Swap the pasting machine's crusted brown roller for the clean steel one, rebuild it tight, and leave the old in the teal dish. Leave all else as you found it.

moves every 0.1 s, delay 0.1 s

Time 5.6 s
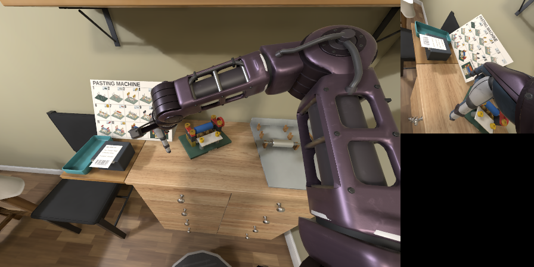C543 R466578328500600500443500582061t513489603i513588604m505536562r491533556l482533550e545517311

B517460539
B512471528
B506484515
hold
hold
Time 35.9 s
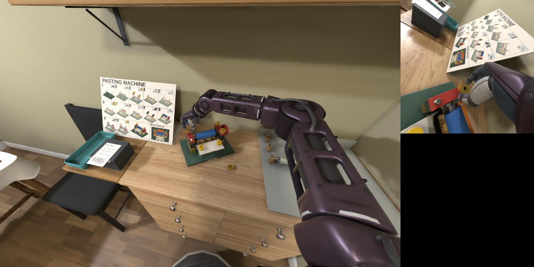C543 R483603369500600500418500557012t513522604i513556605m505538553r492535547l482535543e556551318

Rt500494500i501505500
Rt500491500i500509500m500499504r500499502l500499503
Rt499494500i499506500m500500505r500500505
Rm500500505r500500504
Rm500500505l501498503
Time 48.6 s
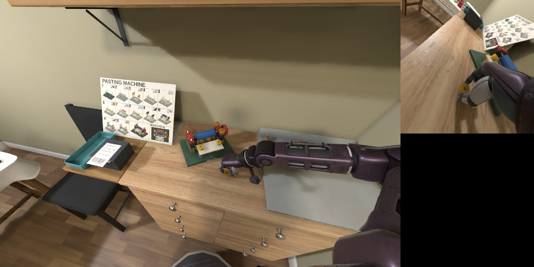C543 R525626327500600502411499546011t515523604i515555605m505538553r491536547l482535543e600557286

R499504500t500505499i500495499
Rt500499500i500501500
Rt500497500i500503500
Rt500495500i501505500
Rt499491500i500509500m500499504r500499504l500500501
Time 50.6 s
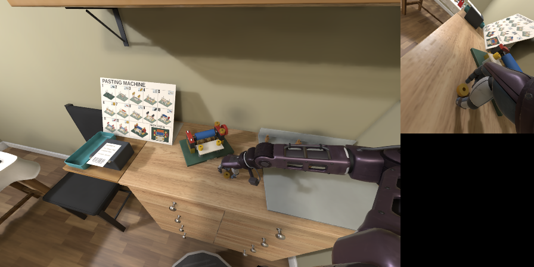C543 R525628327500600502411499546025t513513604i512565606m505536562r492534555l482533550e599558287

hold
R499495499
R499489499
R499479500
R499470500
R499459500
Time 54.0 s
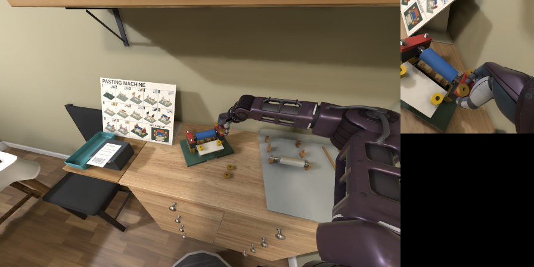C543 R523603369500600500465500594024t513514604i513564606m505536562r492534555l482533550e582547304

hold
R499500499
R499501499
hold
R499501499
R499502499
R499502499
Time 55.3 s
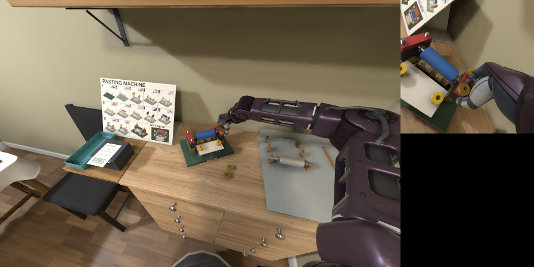C543 R523604369500600500465500593024t513514604i512564606m505536562r492534555l482533550e582548304

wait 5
Rt500503500i500496500
R499499498500501499500t500509499i501490498m500500498r500500498l501500499
Rt500510500i500489500m500501500r500500501l501500500
Rt500511500i500490500m500500501r500500501
Rt500501500i500497500m500500501r500500501
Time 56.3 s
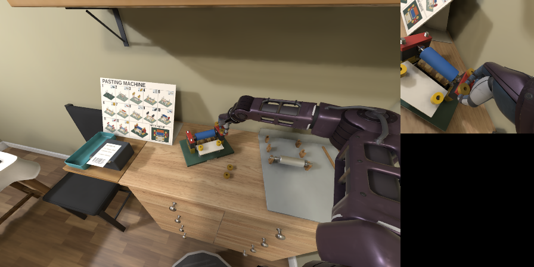C543 R523604369501600500465500594013t513521604i512557606m505537561r492534555l482533550e582548304

Rt501509497i502490496m500500498r500500498l500500499
Rt502515495i503484494m500500497l500500498
R499500499500497500500t501508498i502491497r500500497
R499499498500482500500t501505499i501494499m500500497l501500498
R499499498500466500500r500500498l501500498
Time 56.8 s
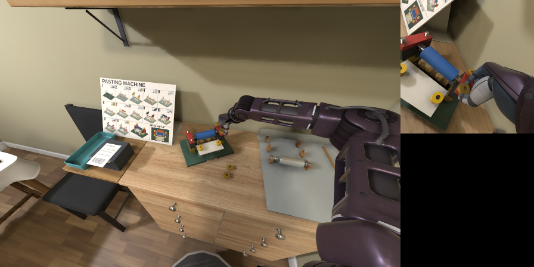C543 R523604369501600500462500592012t513522604i513556605m506536559r492534553l482533548e582548304

R499499499500456500500i501493498m500500497r500500498
R499499500500454501500t500506498i502490497r500500498l500500498
R499499499501459501500t499508497i502488496m500500497r500500498l500500498e493521507
R499499498501474501500t499511497i502486496r500500498
Rt499513496i502485495m500500498r500501498l500500498
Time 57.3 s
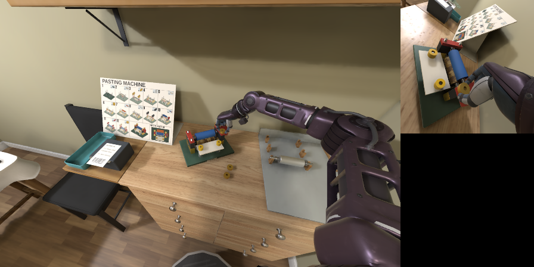C543 R523604369500600500412500547011t514523603i513556605m506537555r492534550l482533545e582553305

Rt499509498i501489497m500501498
Rt499503499i501494498r500501498l500501499
Ri501494499
Rt500502500i501497500r499500500
Rt501500500i500499500m500499501r500500501l500499500
Rt500498500i500502500
R499499499t500496500i500504500
Rt499493501i500506500m500500503r500500502l500500502
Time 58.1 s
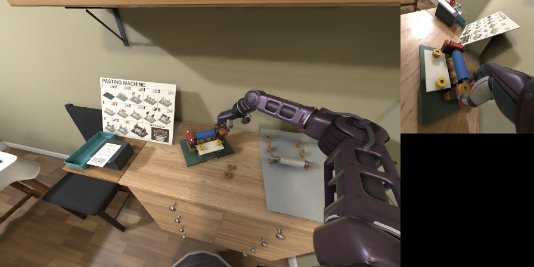C543 R523603369500600500410500543013t513522604i513558605m506537553r492535548l482533543e581555306

Ri500506500m500500505r500499504
Rt500495500m500500505r500499503l501500505
Rm500500505
Rt500498500r500500502l500500503
Rm500500503
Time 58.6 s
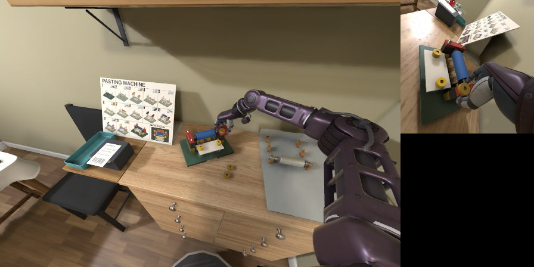C543 R523603369500600500410500543024t513514604i513565605m506536560r492534552l482533548e581555306

Rr500500502l500500501
Rr500500502l500500501
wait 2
R493500506501500501500
R488500513501500502500
R486500515502500503500
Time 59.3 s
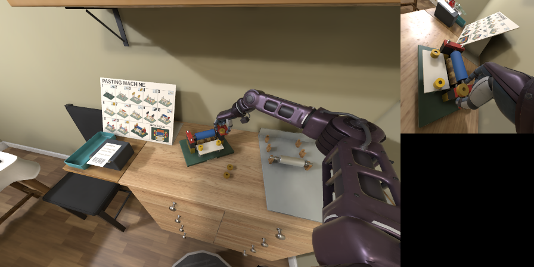C543 R521603371499600500410499543025t513513604i513565605m506536562r492534555l482533550e580555307

R487499511502500504500
R486498505t500506500
R485499500501500502500t501508500
R486499495t504510500
R488499490501500501500t507510500
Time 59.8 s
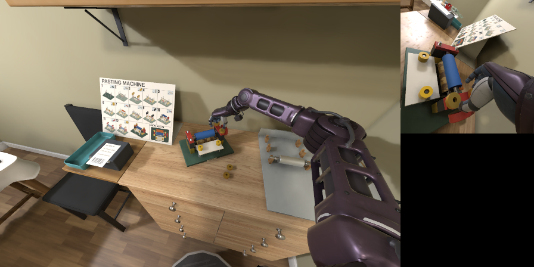C543 R516603375495600502410494543030t506508604i513565605m506536562r492534555l482533550e574557309

R492499486t510510500
R498500484t513507500
R506500485t512500501
R511501489t509495501
R514501495t505491502
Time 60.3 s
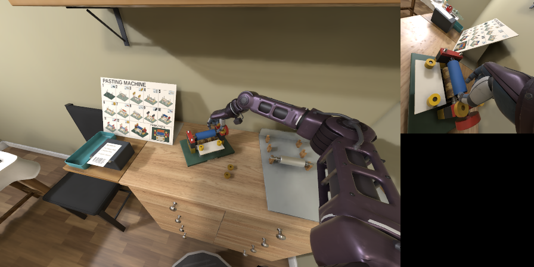C543 R515603370494600503410493543014t516524603i513565605m506536562r492534555l482533550e578556308

R514501500t501489502
R512501505t496487502
R509501508t494487501
R503501512t490490500
R497500513t489496500
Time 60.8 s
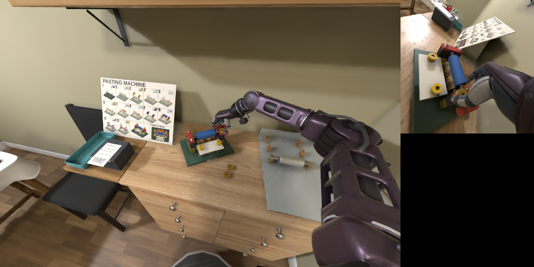C543 R520603371494600503410493543029t523509605i513565605m506536562r492534555l482533550e580557307

R490500510t490501500
R486499506t491506500e490497506
R485499500t495508500e494496503
R486498495t499511500
R489499491t503514500
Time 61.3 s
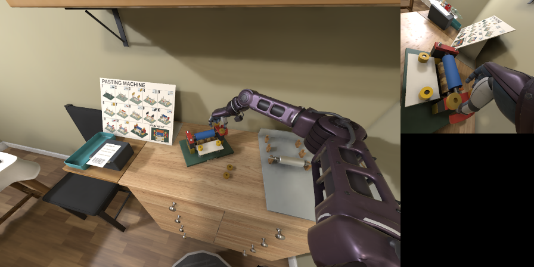C543 R516604374494600503410494543035t505503604i513565605m506536562r492534555l482533550e575557309

R492499488t508513500
R499499485t512510500
R504499484t514505501
R511500487t514497502
R515501493t510491502
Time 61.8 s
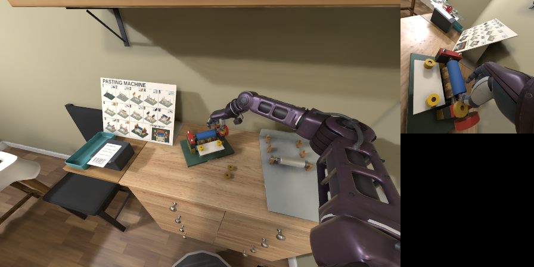C543 R515603370494600503410493542012t511526602i513565605m506536562r492534555l482533550e578556308

R515502500t506487502
R513503505t500484502
R509502509t496484502
R504502512t494485502
R497500513t491491501
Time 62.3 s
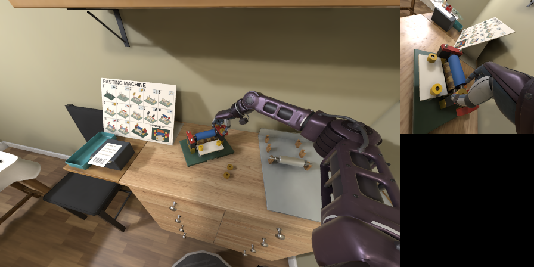C543 R520603371494600503410493543028t525511604i513565605m506536562r492534555l482533550e580557307

R491500510t491498500
R487500506t490504500
R485500502t489510500
R485499496t492514500
R487499491t498516500
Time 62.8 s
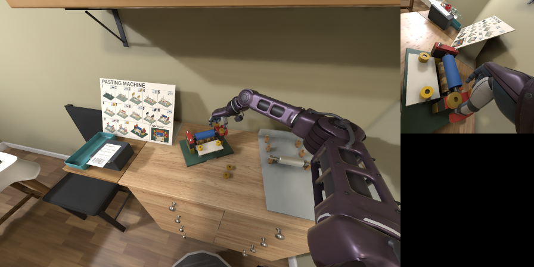C543 R515603375494600503410494543038t506500604i513565605m506536562r492534555l482533550e575558310

R492499487t505516500e507494496
R498499485t511514501e510495494
R504499485t515509501
R510500487t515501502
R514501493t514494502
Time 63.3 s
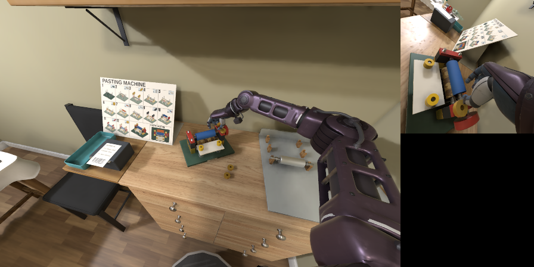C543 R515602370494600503410493542011t507527602i513565605m506536562r492534555l482533550e578555308

R515502499t510487503
R514503504t505483503
R511503508t498480503
R506502511t493478503
R500502513t489480502
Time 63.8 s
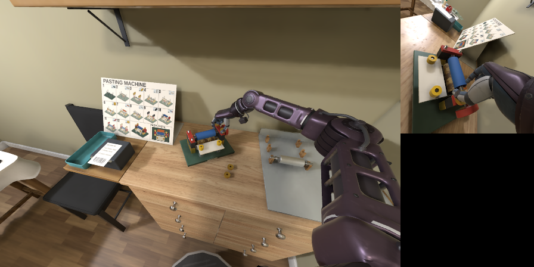C543 R519602371494600502410493543019t528519603i513565605m506536562r492534555l482533550e580556307

R494502513t487488500
R487501509t487498500
R485500502t489506500
R485499496t491511500
R489499490t498512500
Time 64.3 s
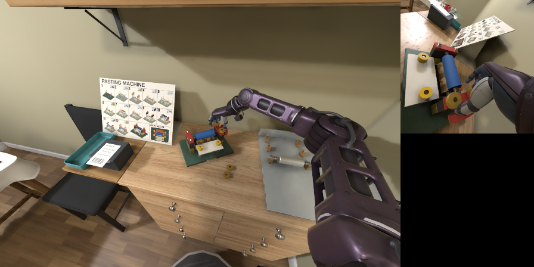C543 R515603375494600503410494543038t507501604i513565605m506536562r492534555l482533550e575557309

R493499486t504512501
R499500485t510510501
R505500487499501498500t510505501
R510502489498501497500t511500501
R514502492498500497500t511496502
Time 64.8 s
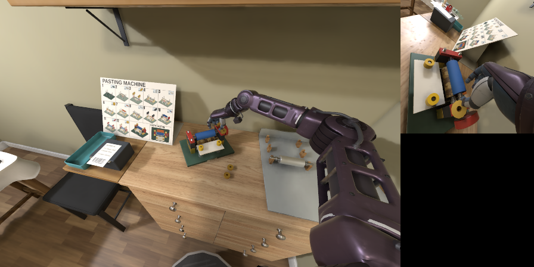C543 R515602370496600502410495543018t507520603i513565605m506536562r492534555l482533550e578556308

R519501497498500497500t507495501e508496496
R520500499498500497500t501496500
R513500500t498498500
R505499499t497499500
R500499499500500499500
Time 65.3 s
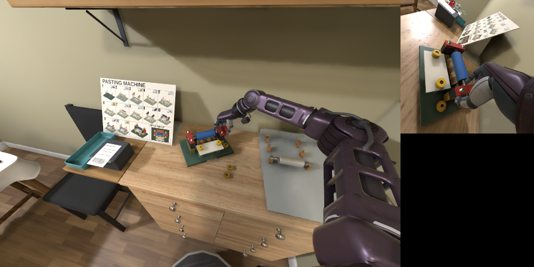C543 R523603369500600500410500543025t515514604i513565605m506536562r492534555l482533550e581555306

hold
Rt499500500
hold
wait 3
R499494498
R500489498500501500500
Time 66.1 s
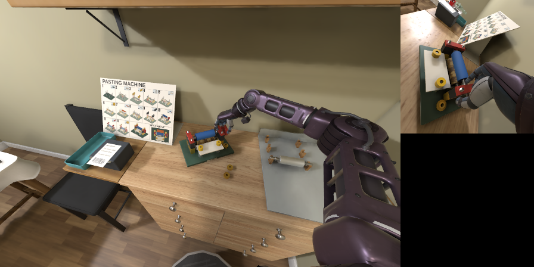C543 R523603369501600499410501543025t513513604i513565605m506536562r492534555l482533550e581555306

R504487498499504502500
R509489496497507503500
R515494495494512505500
R519499493493515506500
R521502493493516507500
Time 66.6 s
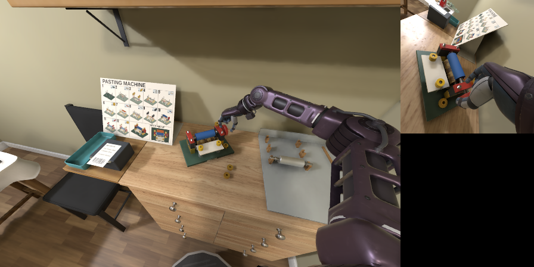C543 R527599368495600494416499554025t513513604i513565605m506536562r492534555l482533550e584553304

R522503493493516507500
R521503493492516507500
R519504493492516506500
R515506495492516506500
R512508496493516507500
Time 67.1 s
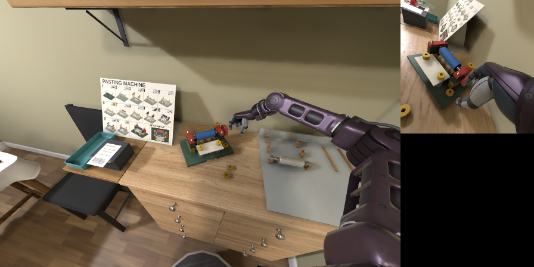C543 R537601364480597485434499576025t513513604i513565605m506536562r492534555l482533550e592555296

R508510497494515510500
R505511498495514511500e508504491
R502513499495514512500
R499513500496514513500
R497516500496514513500
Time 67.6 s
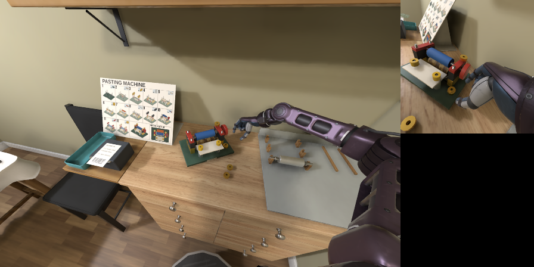C543 R540606364459590483456497590025t513513604i513565605m506536562r492534555l482533550e596557292

R495517501496514513500
R494517501496513513500
R494517501496514513500
R494517500496514513500
R495517500495513513500
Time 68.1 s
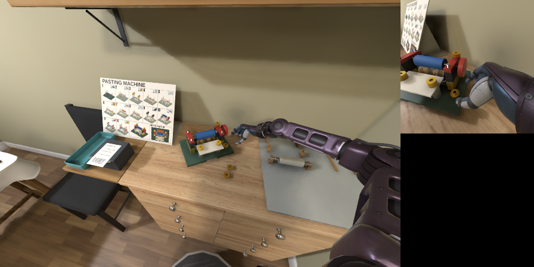C543 R537614365437577489479497598025t513513604i513565605m506536562r492534555l482533550e597563289

R496513500496511510500
R496509500498508507500
R497505499499504504500
R498502499
hold
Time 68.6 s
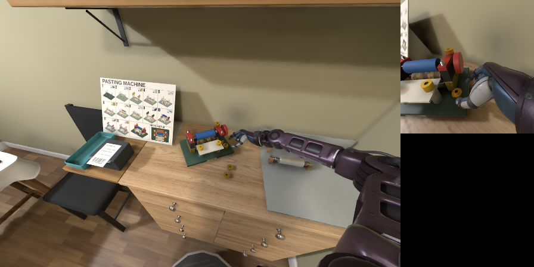C543 R535619365426567495494500600025t513513604i513565605m506536562r492534555l482533550e597568288

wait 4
R497501499
R494504499
R491507499
R490508499
R490509499
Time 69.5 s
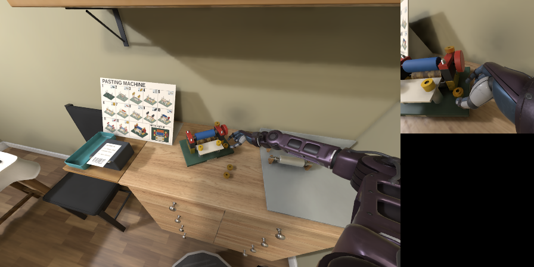C543 R533621365426567495493500600025t513513604i513565605m506536562r492534555l482533550e596569289

R490508499
R491507499
R494505499
R497503499
hold
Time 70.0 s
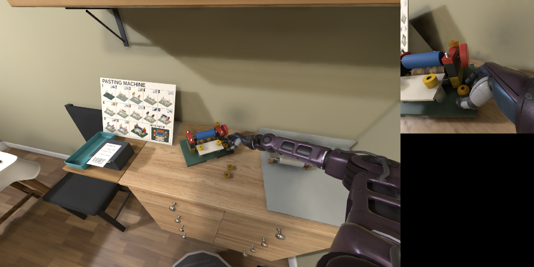C543 R530625365426567495493500600025t513513604i513565605m506536562r492534555l482533550e594571291

R498500499500500499500
Rt499512500i500488500
hold
Rt499503500i500497500
Rt500509498i501491498m500500498r500500499l500500499
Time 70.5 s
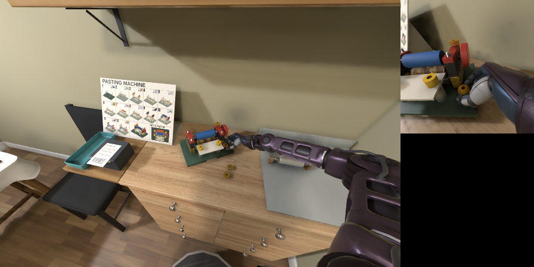C543 R529625365426567495493500600014t514521605i513558606m506536562r492534555l482533550e594570291

Rt500516495i502485495m500500497r500500497l501500498
Rt500518494i502482494
Rt500518494m500500497r500500498l501500498
Rt501517495r500500498l500500498
Rm500500497r500500498l500500498
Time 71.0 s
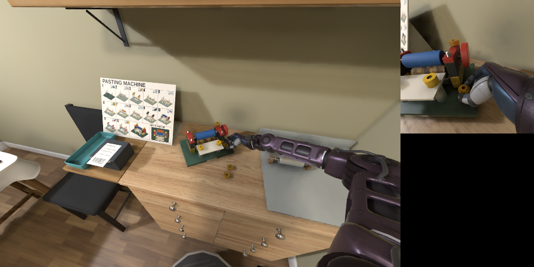C543 R529625365426567495493500600010t513523604i513556605m506537559r492534552l483533548e594570291

Rr500500498l500500498
hold
R500500499m500500497r500500498l500501498
R503497499
R507493499
R510490500501500498500t501514496i502485496m500501499r499501499l500501499
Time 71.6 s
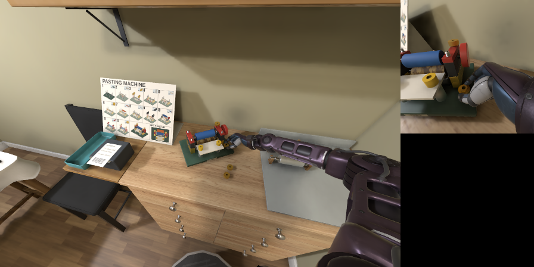C543 R530625365426567495493500600011t513523604i512556605m506537554r492533549l482534544e595570291

R511490499502498495500t501509498i502491498
R510491498503496490500t500507498i501492498
R509494497503494485500r500501499e502479502
R508496497504493483500i501492498e499476506
R507497497504493482500t501509498i501491498r500501500e499478504
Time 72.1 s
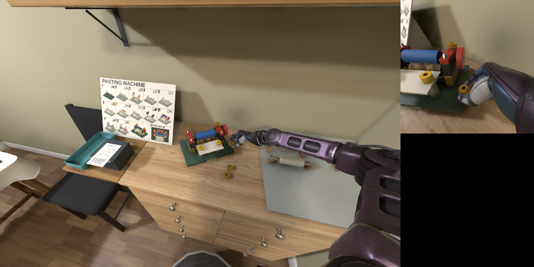C543 R536621365438578494487498599012t513522604i512556605m506538553r492535547l482535543e596564290

R507497496504493482500t502511498i502490497r500501500
R508498496504493481500t501508499i501492498
R508498496504493481500
R508498496504493481500
R508498496504493482500t501509498
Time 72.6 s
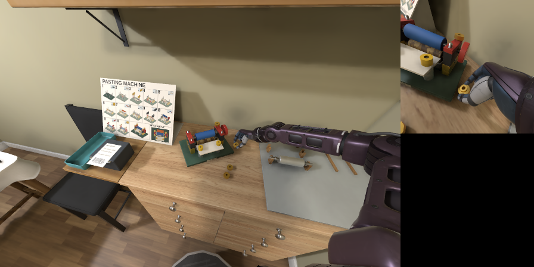C543 R542621363466594494475496597012t513522605i512556605m506538553r492536547l482535543e596555292

R507499496504493482500t501508498
R506500495504493482500
R505500496504493481500
R503501496505494482500
R501502497507495482500
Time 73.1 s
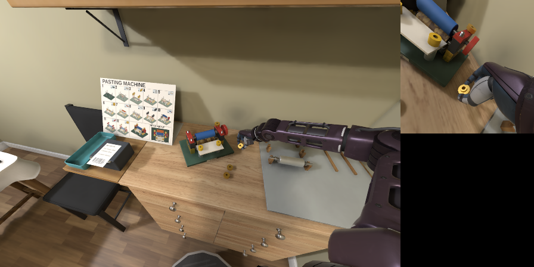C543 R547622362497600499463499593012t513522605i512556605m506538553r492536547l482535543e595552292

R500503497508495482500
R498503498509495483500
R497503498509495483500
R497504497509495483500
R497504497509496483500
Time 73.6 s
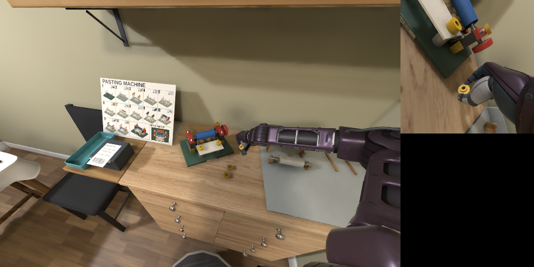C543 R548623362526595515454499589012t513522605i512556605m506538553r492536547l482535543e594553294

R497505498509496483500
R497505498509495482500
R497506498508495483500
R498506498507497487500
R499506498505498491500
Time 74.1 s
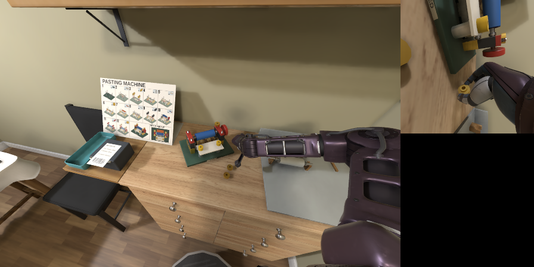C543 R547625362550581531447499585012t513522605i512556605m506538553r492536547l482535543e590556299

R499506499
R499506499t500506499i501494499
R499504499t500502500i500498500
Rt500499500i500501500
Rt501496500i500503500
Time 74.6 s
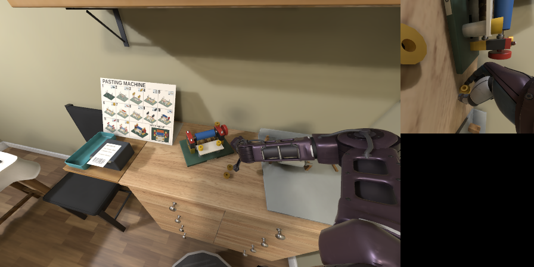C543 R547628362554577535446500584013t512522605i512557606m506538553r492536547l482535543e588558300

Rt501494500i500505500
Rt500490500i500509500m500499504r500500501l500499501
Rt499493500i500507500m500500505r500498505l500498505
Rm499500505r500500504l500499504
Rt500499500m499500505r500499502
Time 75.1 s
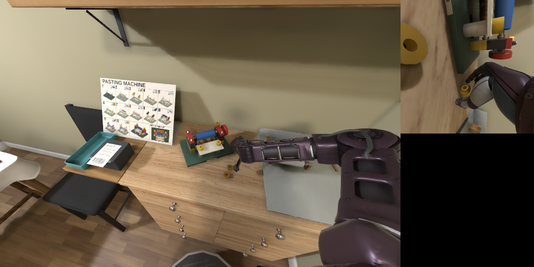C543 R547628361554577535446500584027t513513605i512566606m506537557r492534550l482533546e588558300

Rr500500502l500500501
Rm500500503l500500501
Rl500500501
Rr500500502l500500501
hold
Rl501500501
Rr500500501l501499501
R500498499499500501500l501500501
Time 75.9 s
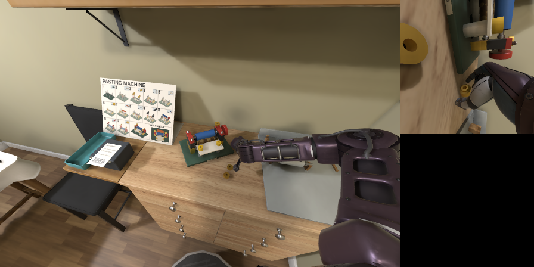C543 R547628361554577535446500584027t513512605i512567606m505537562r492534555l482533549e588558300

R500495500497500505500l500500501
R500491500494500509500
R501488500492500513500
R501487501491500515500
R502488502490500516500
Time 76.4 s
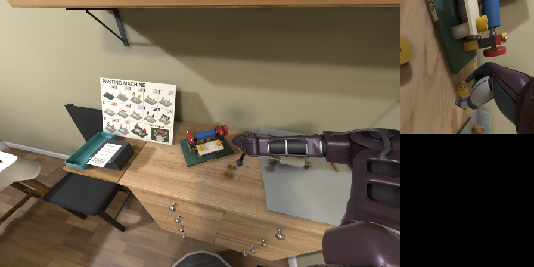C543 R548625361543586527446500584027t513512605i512567606m505537562r492534555l482533550e591556298

R502491502490500515500
R502494501490499515500
R502497501490499515500
R501498502490500516500
R501498502490500516500
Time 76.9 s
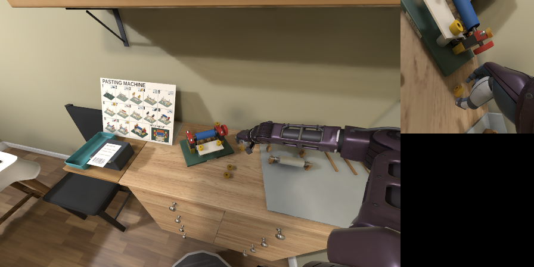C543 R548622362518598511445501584027t513512605i512567606m505537562r492534555l482533550e595552293

R502498502490500516500
R503499501490500515500
R502500501490500515500
R502500502490500515500
R501499502490500516500
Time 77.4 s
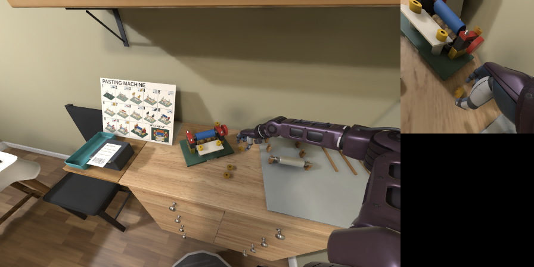C543 R549622363492599493445501584027t513512605i512567606m505537562r492534555l482533550e595553293

R501499501491500516500
R501500501491499516500
R502501501490499515500
R502501501490499515500
R501500502490500515500
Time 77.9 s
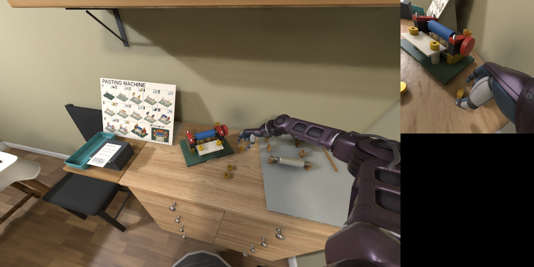C543 R549622363466591476444501583027t513512605i512567606m505537562r492534555l482533550e593561294

R501500502490500516500
R500501501491500514500
R500501500494500511500
R500500499496500506500e494512503
hold
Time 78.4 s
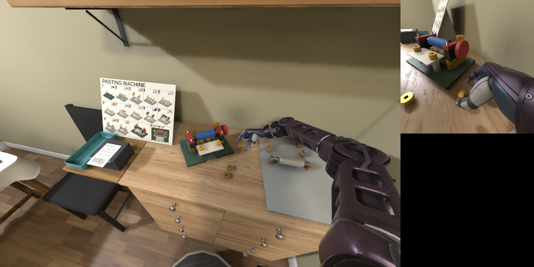C543 R549622364447577464444500583027t513512605i512567606m505537562r492534555l482533550e588568298

hold
R499499499500500500500
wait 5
R500501498500503500500
R500502496499506501500
R500504495499510501500
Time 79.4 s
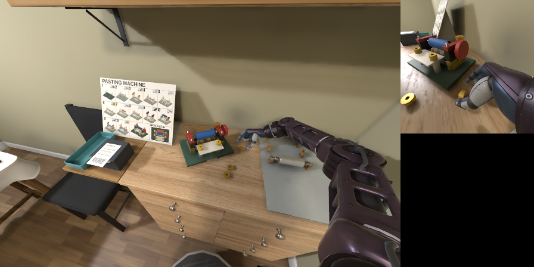C543 R549622364445576464445500583027t513512605i512567606m505537562r492534555l482533550e588570298

R499506495499511501500e513507484
R500508496500507501500
R500509497
R499508499
R498506499
